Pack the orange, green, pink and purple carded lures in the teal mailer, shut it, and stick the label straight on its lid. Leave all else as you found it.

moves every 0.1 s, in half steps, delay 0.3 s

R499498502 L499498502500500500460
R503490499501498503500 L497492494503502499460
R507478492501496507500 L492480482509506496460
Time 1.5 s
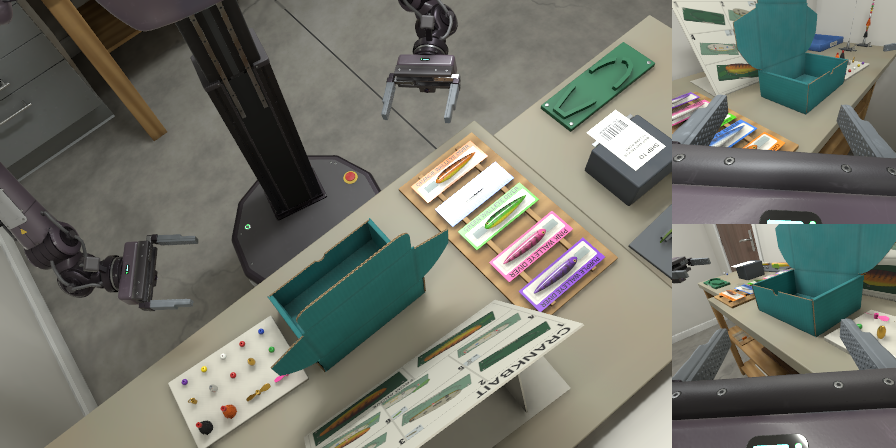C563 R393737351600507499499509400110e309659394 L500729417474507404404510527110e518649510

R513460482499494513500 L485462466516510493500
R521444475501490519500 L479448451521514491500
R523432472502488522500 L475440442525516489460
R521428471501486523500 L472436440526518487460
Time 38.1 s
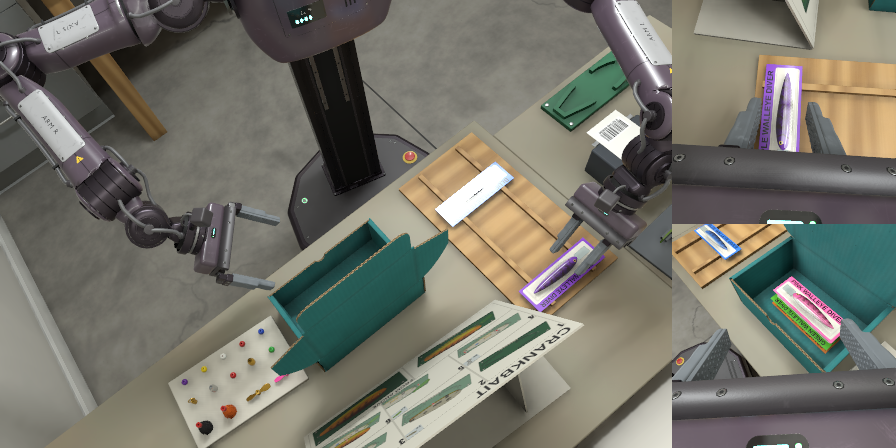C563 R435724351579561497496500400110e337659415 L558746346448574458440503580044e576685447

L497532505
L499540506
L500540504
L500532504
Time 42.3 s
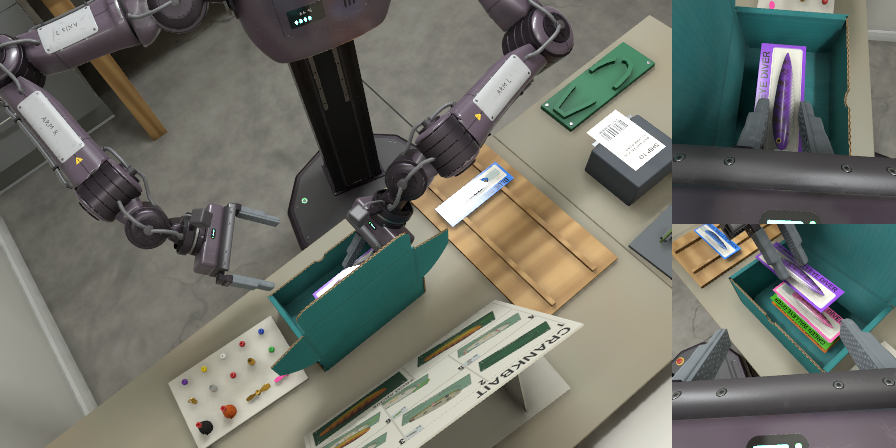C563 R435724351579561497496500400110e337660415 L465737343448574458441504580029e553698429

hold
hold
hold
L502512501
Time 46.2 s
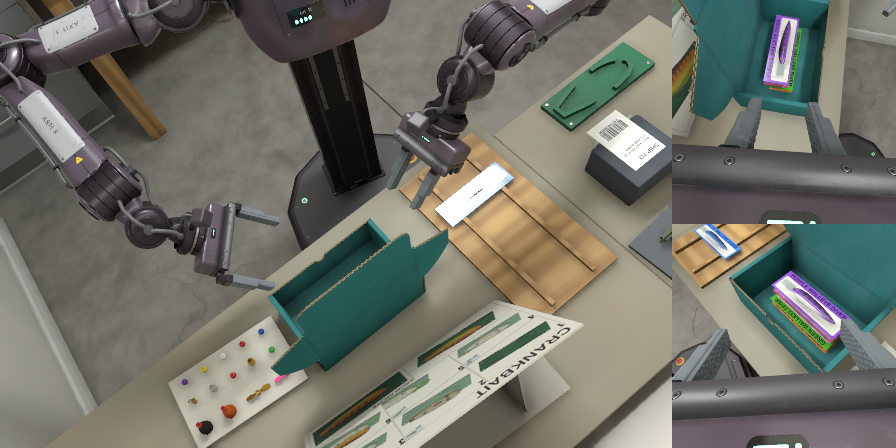C563 R435724351579561497496500400110e337660415 L492714367450575456434500575044e576686447

B491477517
B487468523
B484460529
B482454533
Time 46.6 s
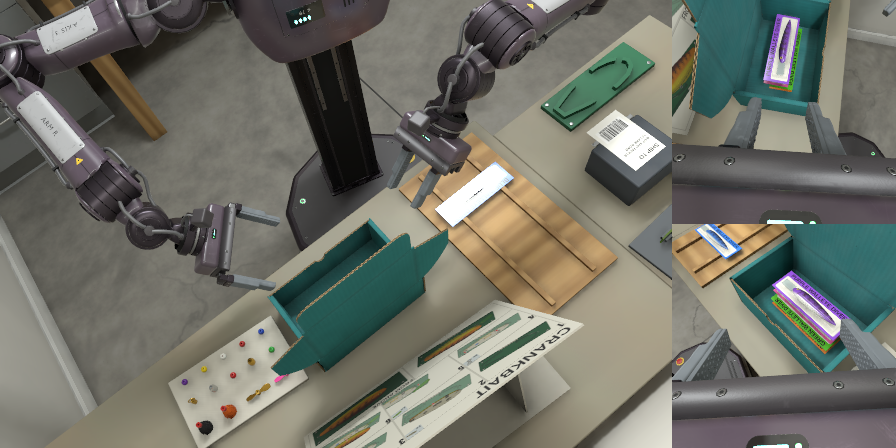C563 R436724351579562498498500400110e335659413 L492714368450574455433500574044e573686449

B481449537
B480445540
B479443542
B479442542
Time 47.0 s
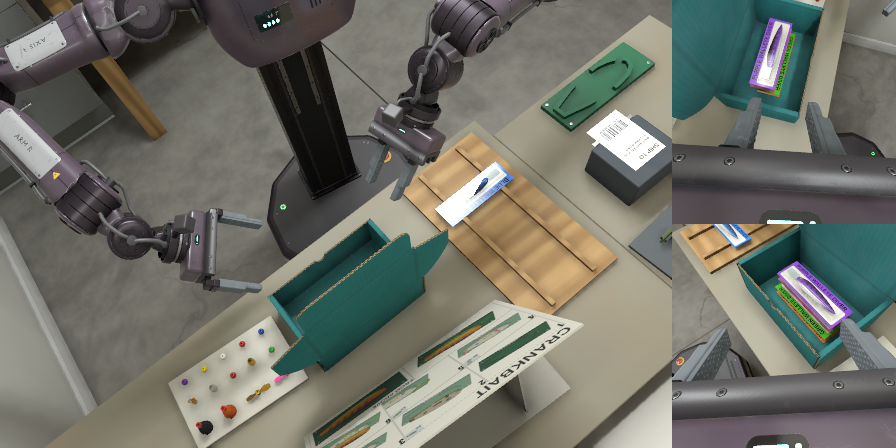C563 R427724350579562505506500400110e323659404 L482713372455575451427500568044e557686459

B479443541
B480446539
B482451536
B484457533
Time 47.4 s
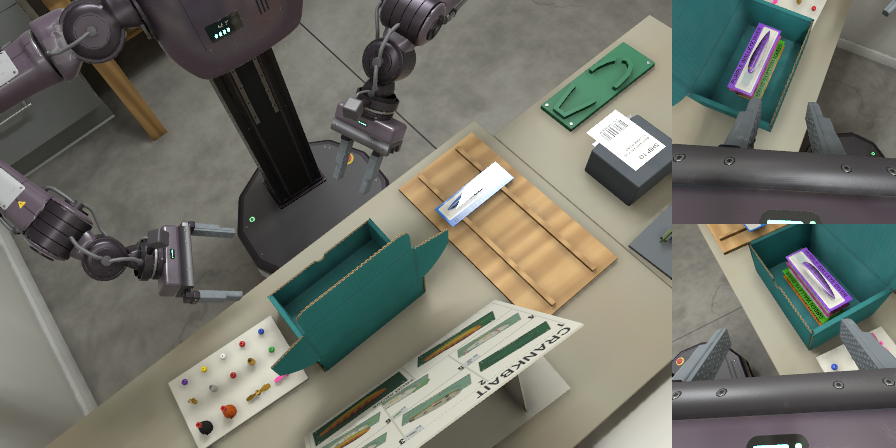C563 R417724347577561515519500402110e307660387 L468713376461575446418500558044e532686472

B486463528
B488471521
B492480515
B496489508
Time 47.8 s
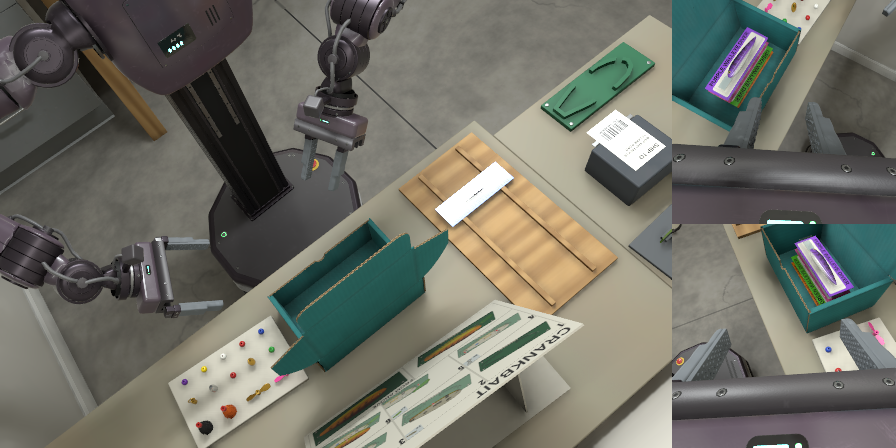C563 R408724343575561524530500405110e295660370 L456713378468575442412500548044e508686481

hold
hold
hold
hold
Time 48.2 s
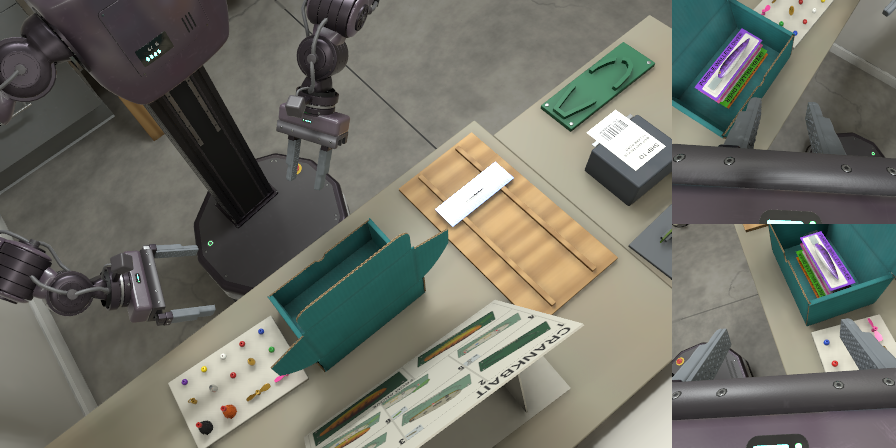C563 R404724341574561527535500406110e290660362 L450713378471575440410500544044e497686484

hold
hold
hold
hold
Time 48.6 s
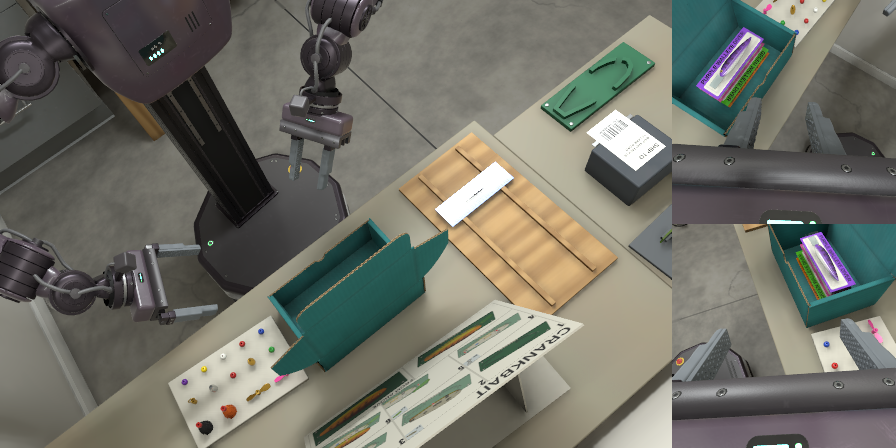C563 R405724342574562527535500406110e290660363 L451714378471575440410500544044e497686484

hold
hold
R509494492499500501460 L517498495500500500510
R520490477500502503460 L539496487499502501500
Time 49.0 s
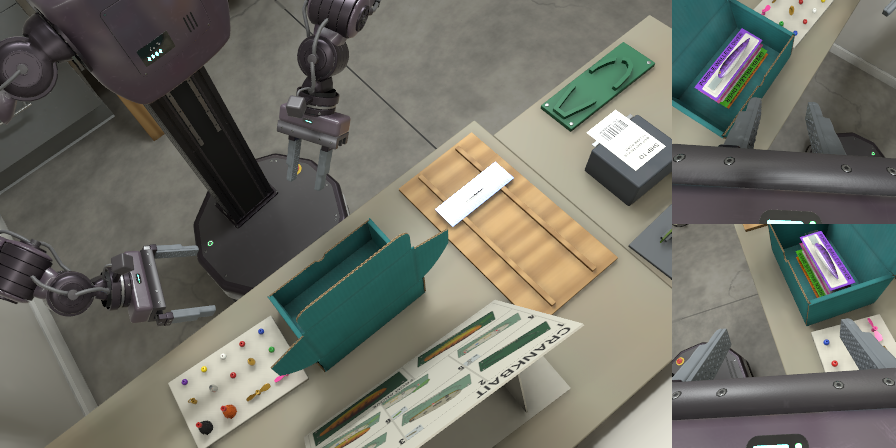C563 R404724341574561527535500406110e290660363 L450713378471575440410500544044e497686484

R532486461500504503460 L562496477499504501500
R541480447498504504500 L581496470497504500500
R549478440497504505460 L588494467497504500500
R552476438497506505468 L593494465499504501500
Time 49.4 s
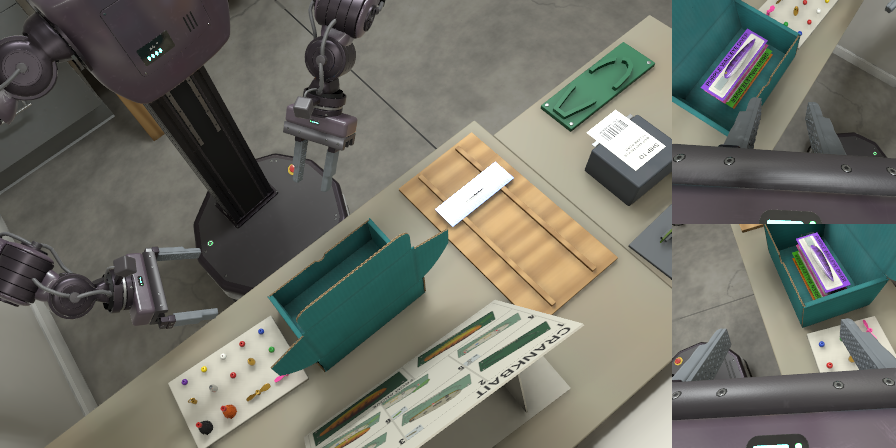C563 R406723339574562527534500406110e291663361 L455713377470574440410500544044e497686484

R550476436498506507500 L591492464497504503500
R550476436498504507500 L590492465496504501500e505462466
R552474438497504505500 L591494467497504500500e502456458
R550476439497506505500 L593492465497504500500e495460443
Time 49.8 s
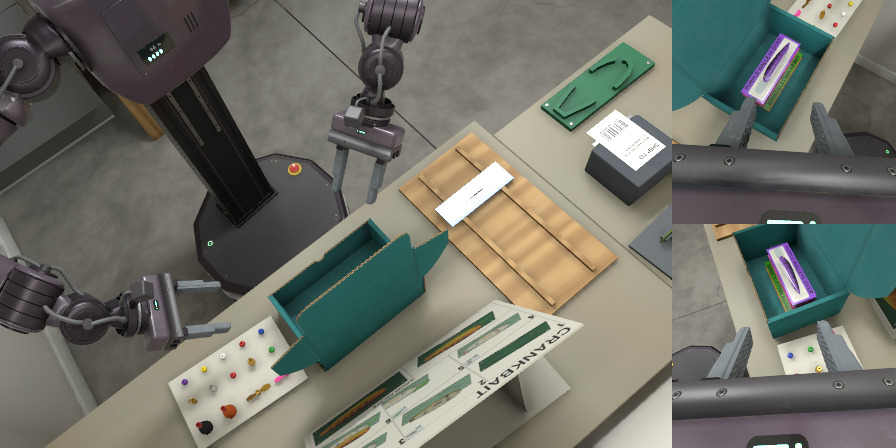C563 R415719327573564524532500405064e304674352 L471713370468574440412500547054e498682481

R547478442497506505500e582474472 L588494467497504500500e488456433
R541480447498504504500e575458476 L580496469497504500500e484442428
R531482459498504504500e559462485 L564496478e480442435
R520488474497504503500 L545494487e482458449
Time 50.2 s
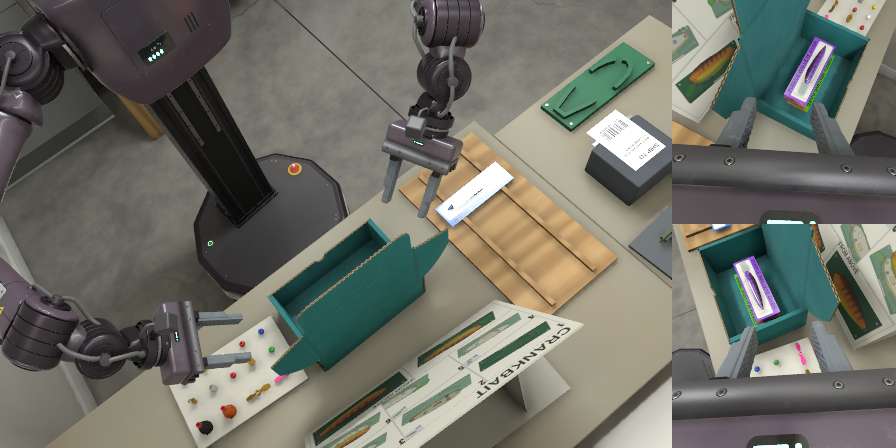C563 R428714310570568520527501404054e323676344 L495711360464572440414499551054e498674472

R508492491 L521494497e486478467
Le491492481
L497498505499500501500
hold
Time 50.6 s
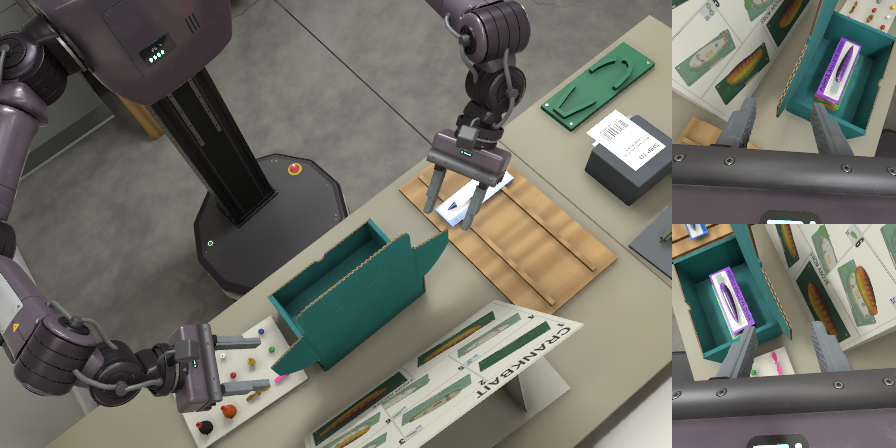C563 R436711300568571518525500403054e335669341 L509711354463571440415500553054e495663460

L498502504500500500500
hold
hold
L494498505
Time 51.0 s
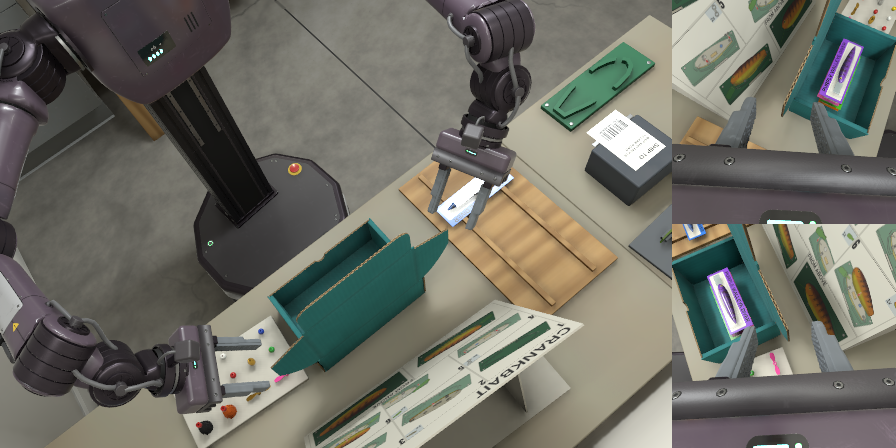C563 R436710300568571517525500403054e336668341 L510710354463570440415500553054e495662459

R497496505 L494498508
hold
hold
hold
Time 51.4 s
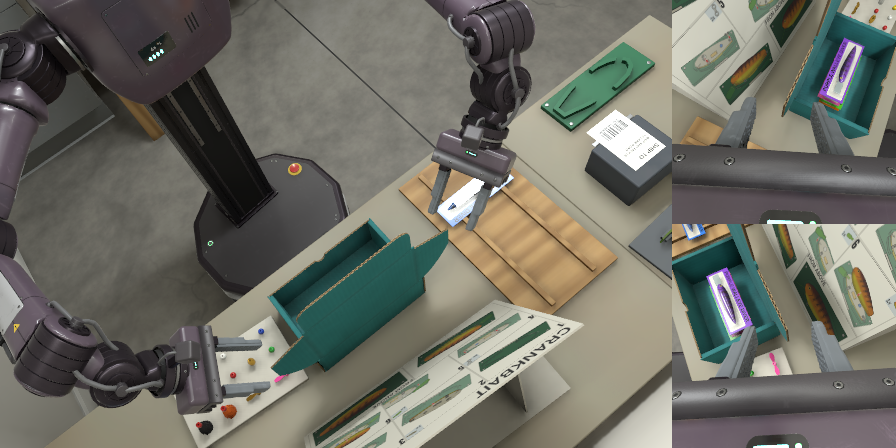C563 R436710300568571517525500403054e336668341 L510710353463571440415500553054e495663459

R511508512 L485508495
R522516518 L475518487
R528524523 L467524481
R532528527 L464526478
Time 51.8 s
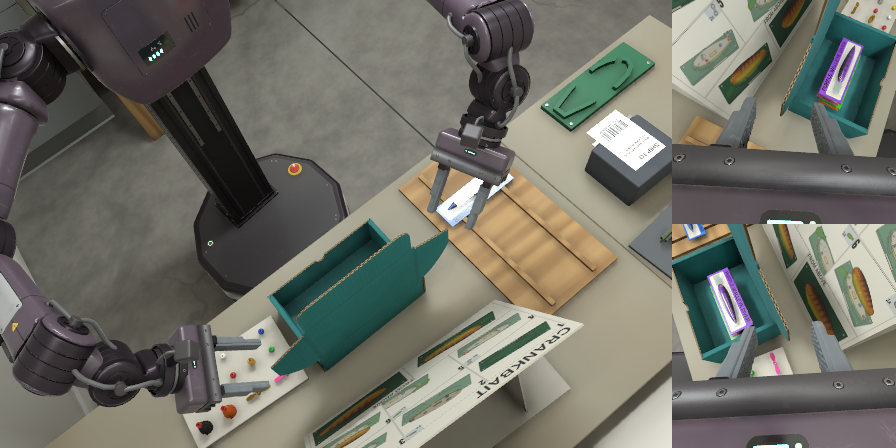C563 R436710300568571517524500403054e335668341 L510710354463571440415500553054e495663460

R530524524 L470524481
R522516518 L475518487
R511508512 L485508495
hold
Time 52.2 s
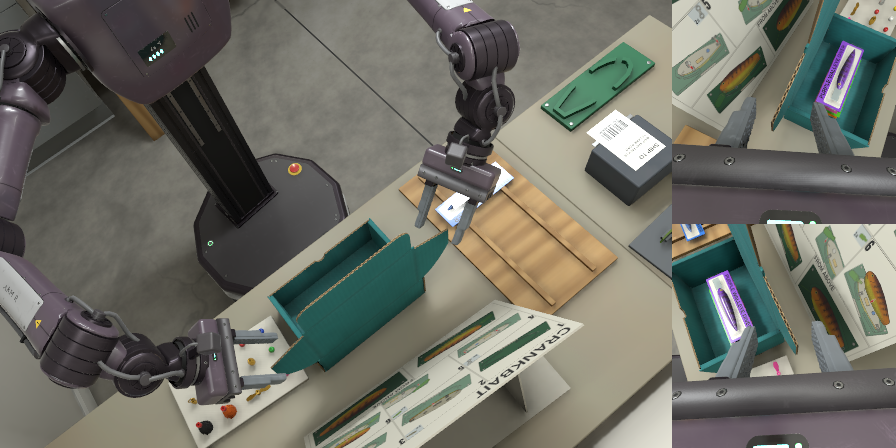C563 R442716304568571517525500403054e337672341 L504716349463571440415500553054e494666458

hold
hold
hold
hold
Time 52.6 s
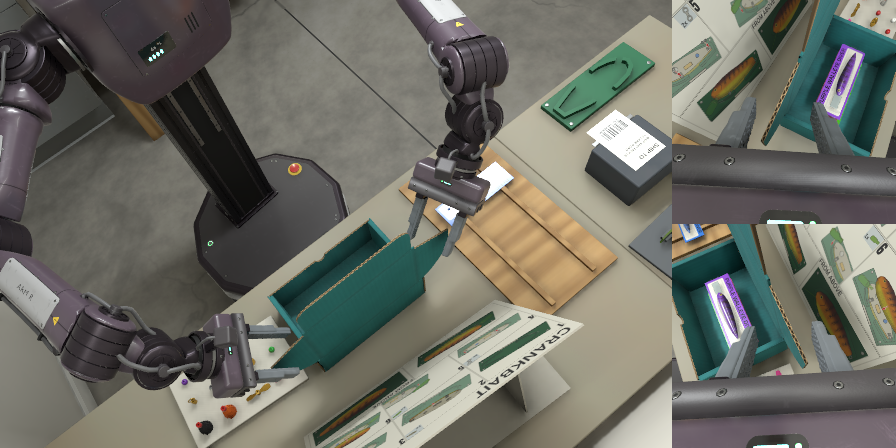C563 R445718306568571517525500403054e339673341 L501718347463571440415500553054e493668457

hold
L500498503
hold
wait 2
R494498511501500499460 L494498514500500500460
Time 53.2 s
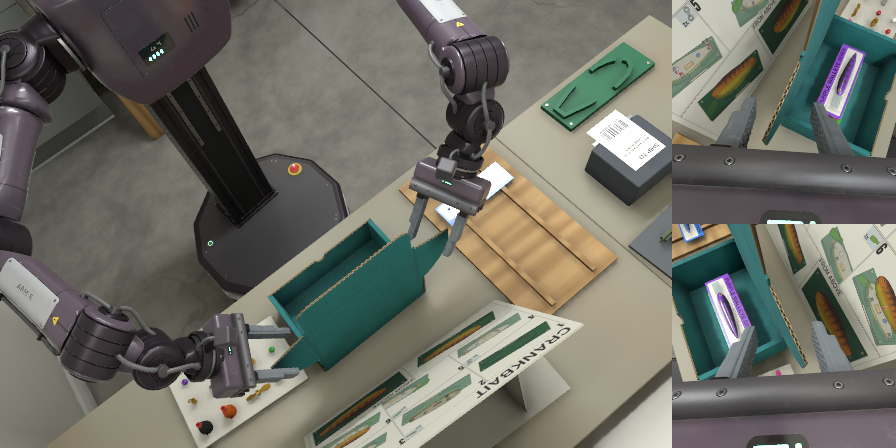C563 R445718306568571517525500403054e339673341 L501718347463571440415500553054e493668456

R489498518501500499460 L489498521500500500460
R491498514500500500460 L491498516500500500460
R495496507 L495498510499500499460
R500498503500500500460 L497500503500500500467
R500500503500500500465
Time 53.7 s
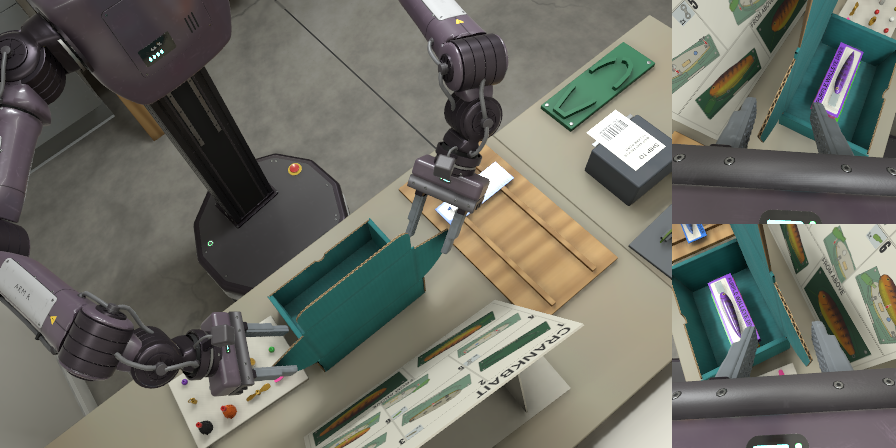C563 R444718308569570518525501403054e337674341 L500718348463571440415500553047e494669459

L497498503
hold
hold
hold
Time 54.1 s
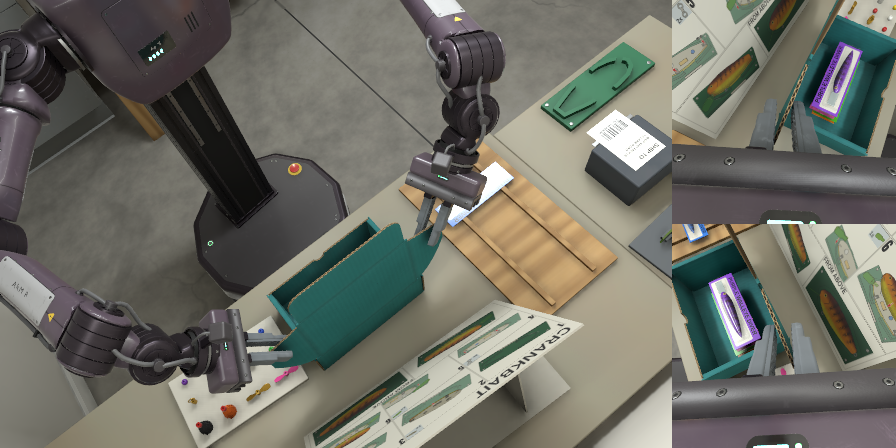C563 R444718308569570518524500403014e336674341 L500718349463571440415500553014e495669460

R496500504500508500500 L500500506497492500500
R494500505500516497500 L498500507497484500500
R492502509499522496507 L495500510494476500507
R492502512499530493500 L495502512492470500500
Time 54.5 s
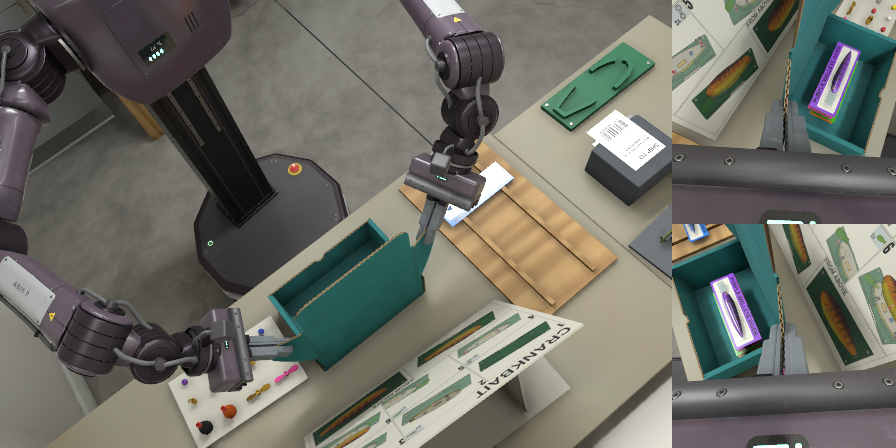C563 R444718308569570518525500403002e336674341 L499718349462571440415500553002e495669460

R492502512499534493500 L494502511490466501500
R494502511500536492500 L494500511490464504500
R494502511500536492500 L494500508490464504500
R495502512500536492500 L494500508490464501500
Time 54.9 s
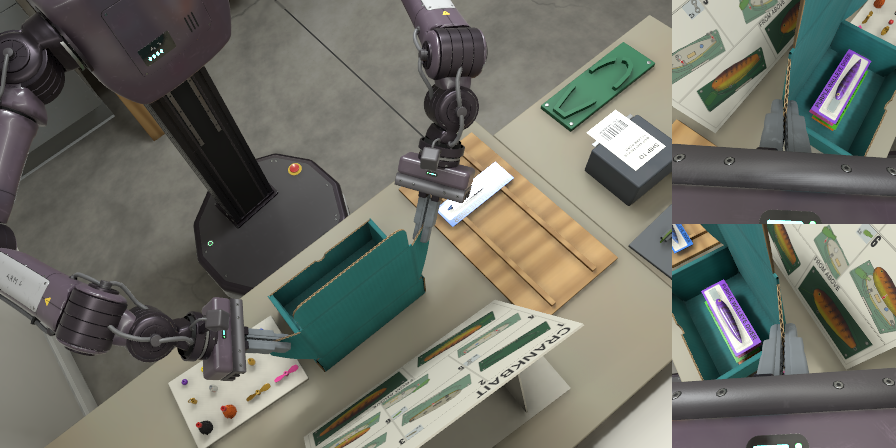C563 R443718310573569505509497400002e327677343 L498718350474569433408504539002e497675469

R497502511499536490507 L491500508490464501500
R497502511499536490500 L491500508489464502507
R498500510499536490500 L491500505489464502500
R499500511496536490500 L493498504489466502500
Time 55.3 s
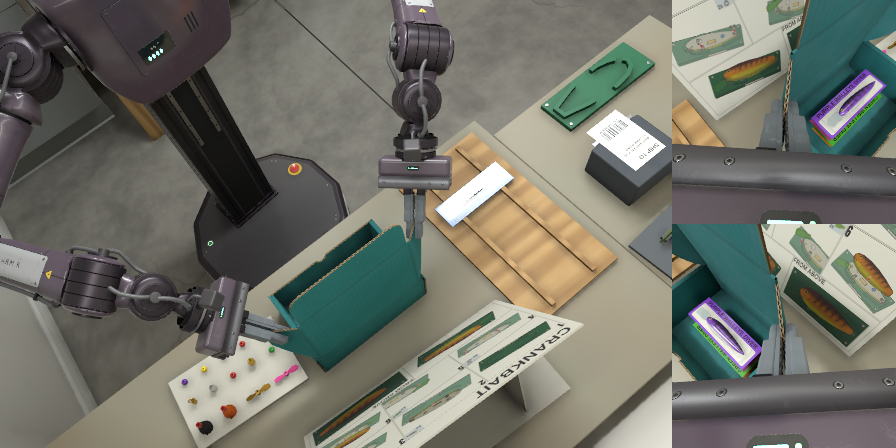C563 R443719313575565487487495401003e319679346 L495719351490565425402505517003e498682479

R499500511496536490500 L490498504489466502500
R501500510498534489500 L490498504490464501500
R501500510499534490500 L489500502490464501500
R501500510499534490500 L490500501490466501500
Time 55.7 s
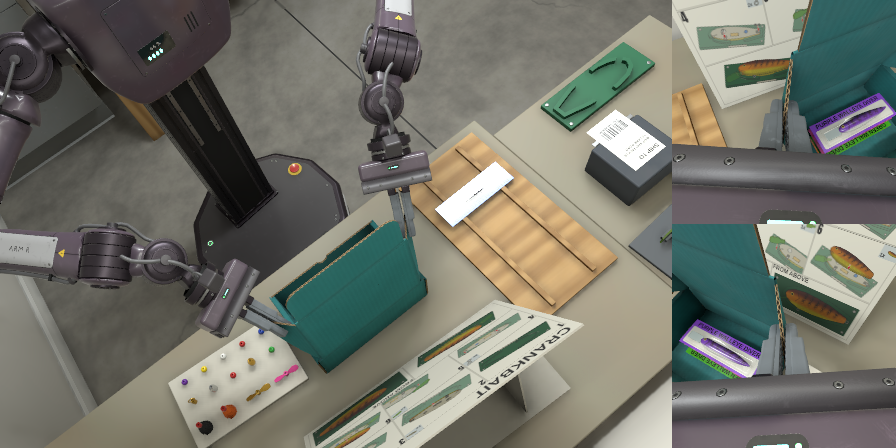C563 R443719315572559463458495410003e317682348 L493719352514559420401505487003e497687482

R502502511496536490500 L490500501490466501500
R502500511496536490500 L490500504489466499500
R502502514498534489500 L488502505489466499500
R499506517499532490500 L485506508490468501500
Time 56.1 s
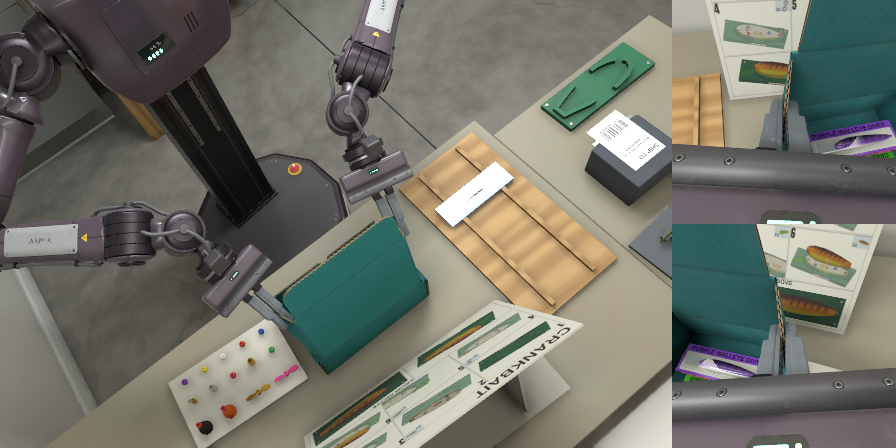C563 R444719318564553444436497424003e320686348 L490719352535553423408503461003e495691480

R489518526498522491500 L479518519490478501500
R480530537496512490500e504464483 L473530532489488499500
R474540542498504491500e504458483 L471538539492494500500
R474552537499500493500e512462487 L475550535494500500500
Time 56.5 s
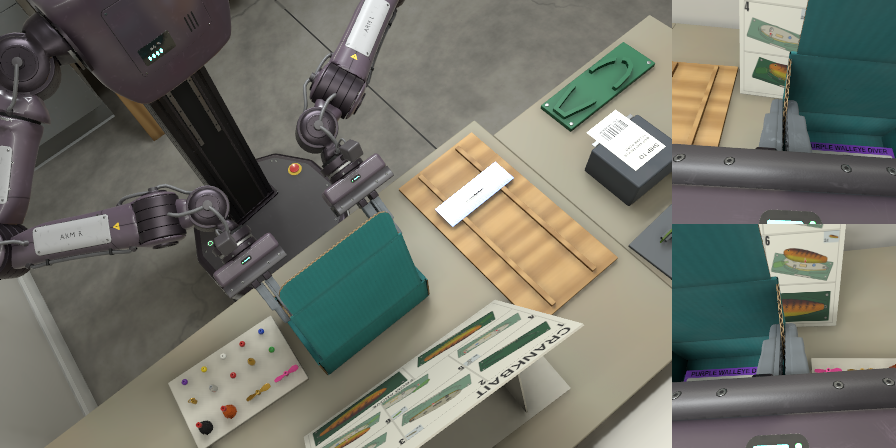C563 R444720321551548428418501443003e327691348 L487720352554548430421499439003e492694474

R476560530499496496500e525478489 L480558531497504500500
R479560524499494499500e529498493 L486560526497506500500
R485552516499496499500e526508499 L490554519497504500500
R490538509 L495538512
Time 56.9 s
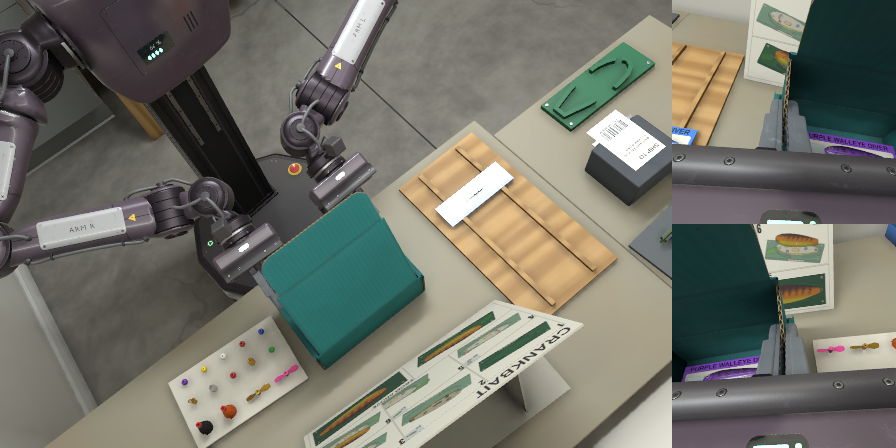C563 R439728328551542424416506447003e329681344 L481728359558541429424495435003e496684473

R494520505501500499500 L498520507501500501500
hold
R497504503
hold
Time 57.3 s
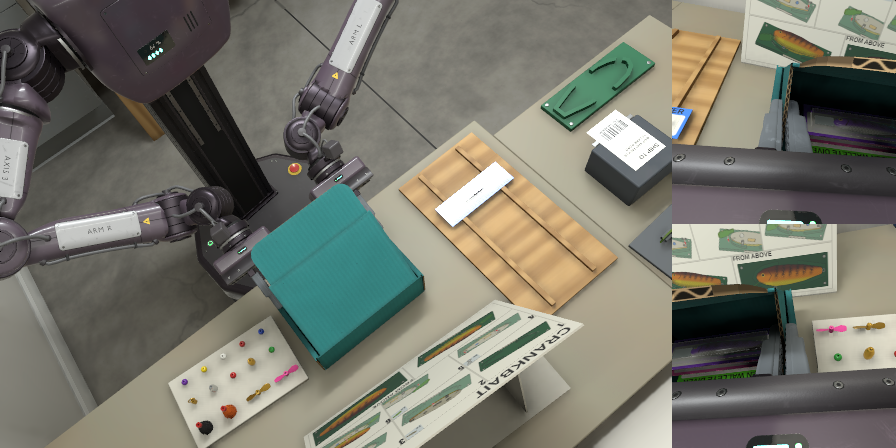C563 R436738332554539425418506444003e336680343 L479738363556538426422494438003e497677468

R499498501500500500500
hold
R500498503
hold
R499500501500500500540
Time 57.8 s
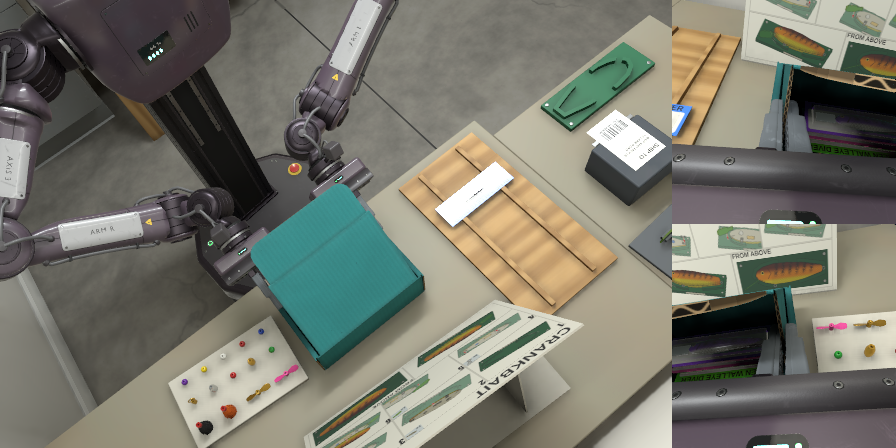C563 R436738332554538425418506443003e337680343 L479738364556538426422494438003e496677467

R497502503501500499540
R497502503503500500540
R496502504503500500540
R498498504501500499540
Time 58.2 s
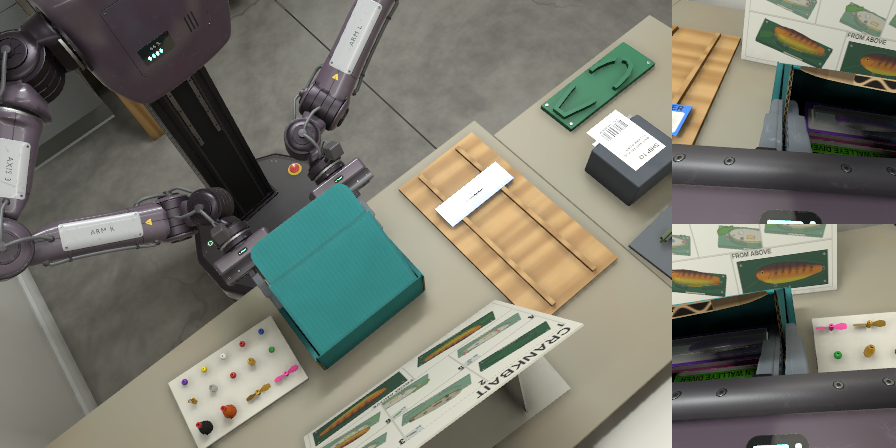C563 R436738332554539425418506443003e337680342 L479738364556539427422494438003e496677468

R498498504501500499540
R497498505503498500540
R490496509506494500527
R482496513510490499500
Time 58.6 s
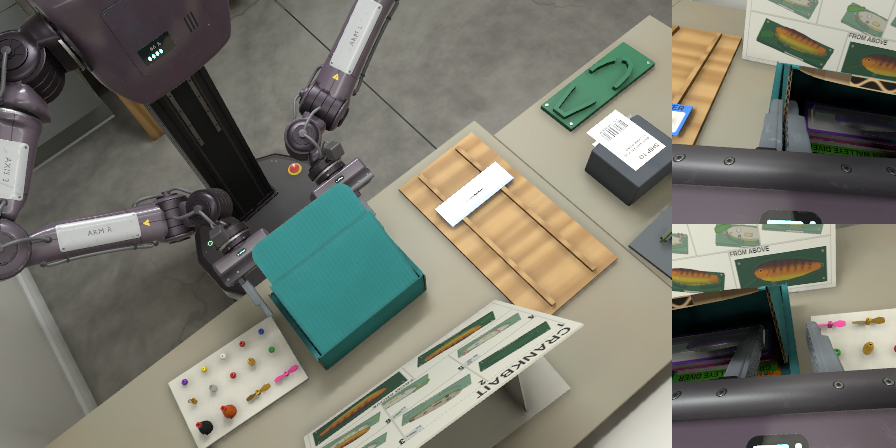C563 R436739332554540426418507444050e335680343 L479738364556539427422494437003e497677468

R469494520516482499500
R461490522521476500500
R458490513523474501500
R462494502521472503500
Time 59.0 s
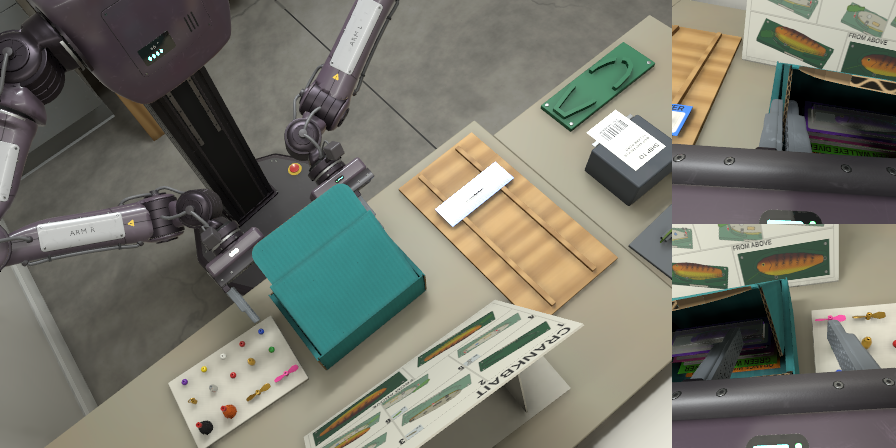C563 R433738334558544432421510440084e327680344 L479738364556539427422494437003e497677468

R468494488520468501500
R473494479518468502500
R475494472518468502500
R479494468518468502500
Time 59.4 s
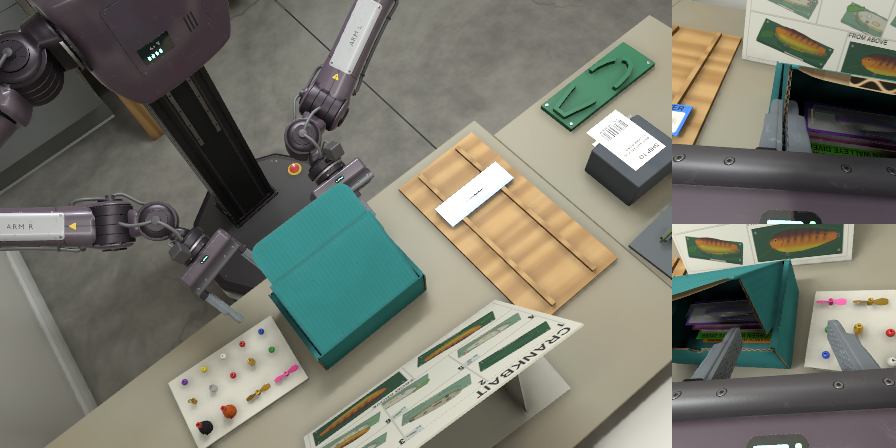C563 R424736335570554453435521427084e305672351 L479738364556539427422494437003e497677468

R488494463520468501500
R499494460521470503500
R511492455524474503500
R524494452527476503500
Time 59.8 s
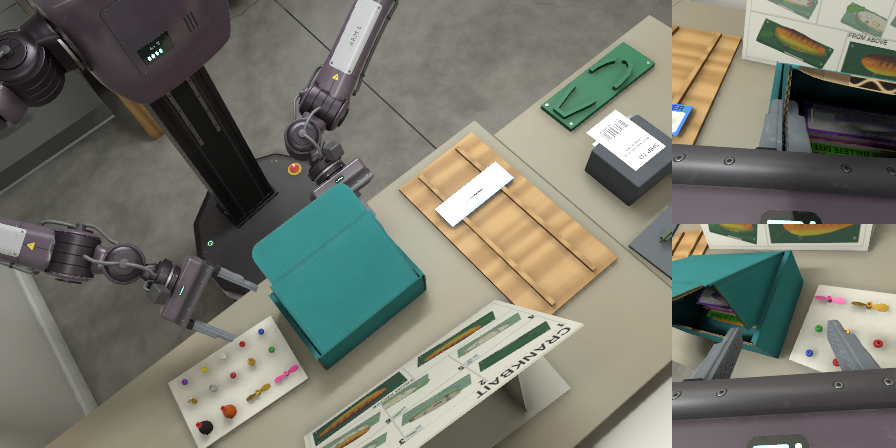C563 R419736328577560479454531417084e296666357 L479738364556539427422494437003e497677468

R534496451528478504500
R545494454528480504500
R554494465530480503500
R565492477530480503500
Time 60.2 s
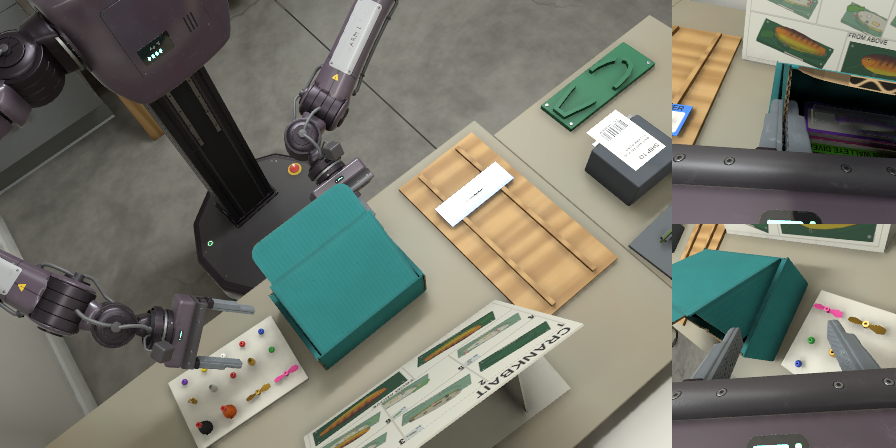C563 R422735317578563507469547417084e304666352 L479738364556539427422494437003e497677468

R577492493530480503500
R589492506528482502500
R594498518527484503500
R592504528523486501500e650512524
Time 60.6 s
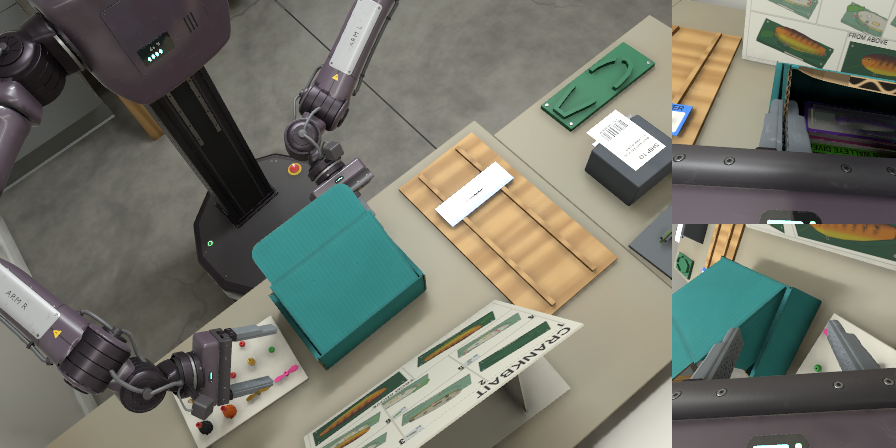C563 R435734309573560534481565426084e327668342 L479738364556539427422494437003e497677468

R580516538511492501500
R554530543503498500500
R531530537
R514520528
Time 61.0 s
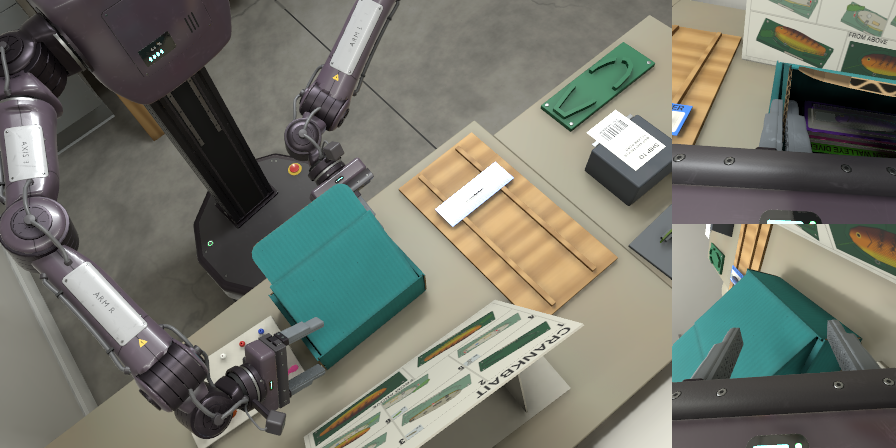C563 R456734313567552553488578438084e361669343 L479739364556539427422494438003e497677468

R505508514
hold
hold
L499500501500500500540
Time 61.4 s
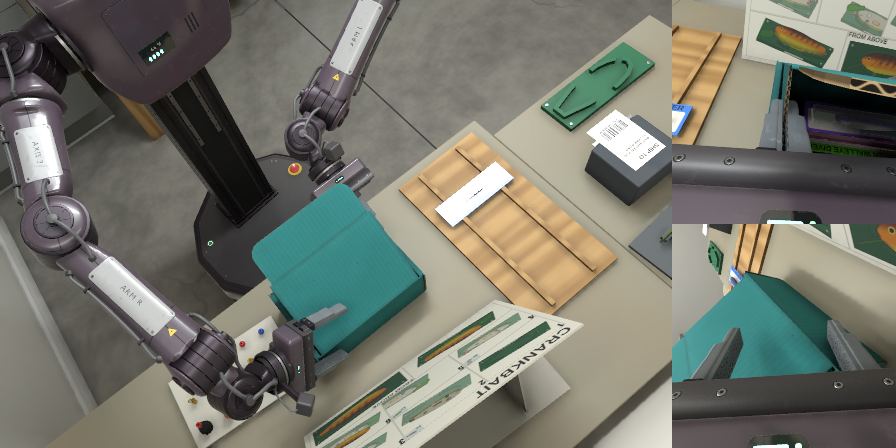C563 R463740320567552553488578439084e367673345 L479739364556539427422494438003e497677468

R498498504 L500500503499500501540
L500500503500500503540
L498500504500500503540
L498500504499500501540
L498498504499500501540
L497498511498500507500
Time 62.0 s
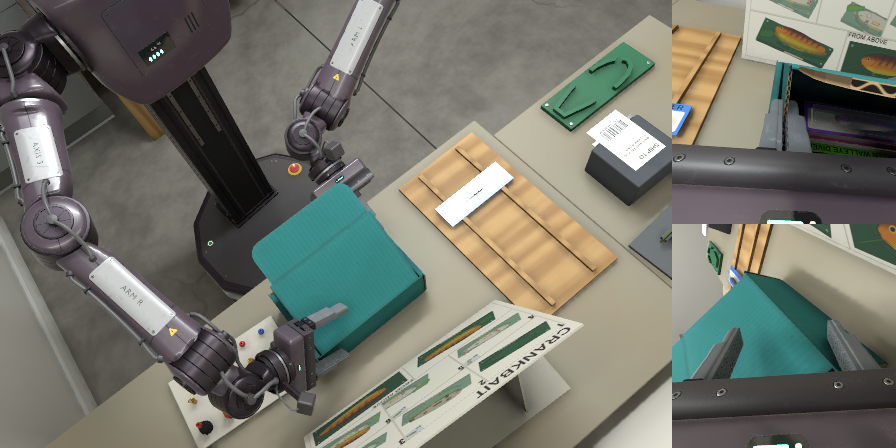C563 R463740320567552553488578439084e366674345 L479738364556539427422494438003e497677468

L495496521496498514500
L495494534495496521500
L495494545490496528500
L499490552488496532500
